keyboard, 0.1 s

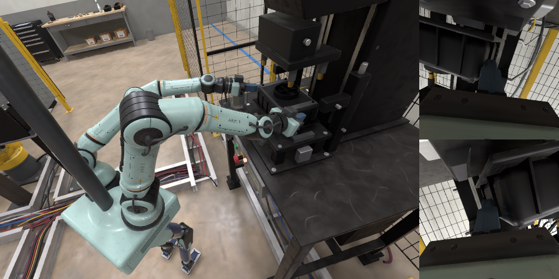R 254 439 523, 76 36 54, -53 -13 84, 0. L 157 438 746, 98 20 -4, 3 6 100, 0. Camera 628, -9 69 72, 99 14 0

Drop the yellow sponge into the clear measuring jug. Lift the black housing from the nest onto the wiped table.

R> a6 s6 L> a6 s5
